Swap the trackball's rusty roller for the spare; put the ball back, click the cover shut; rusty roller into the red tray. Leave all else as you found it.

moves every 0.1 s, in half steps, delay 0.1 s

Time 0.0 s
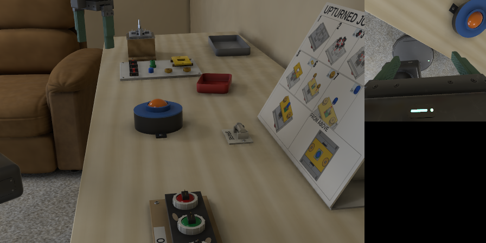C520 R447555528500600500566500425110e360468515

hold
R510498494500508500500
R525496484500522500500
R545496471500530500500
R562494461500530500500
R574492454500530500500
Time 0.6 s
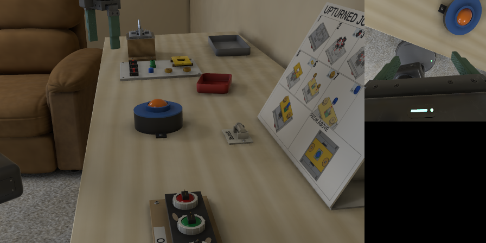C520 R456554522500600500550500414110e368469517

R582490449500532500500
R577490452498532499500
R565492457498530499500
R550494468501530498500
R533496478501532498500
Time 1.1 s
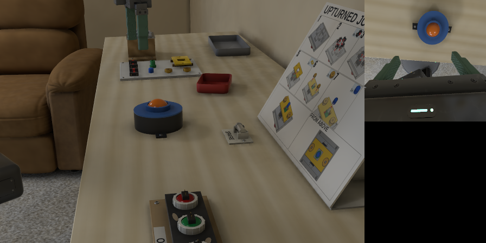C520 R476552510500600500522500403110e386472517

R517496490498524499500
R505498497
hold
hold
hold
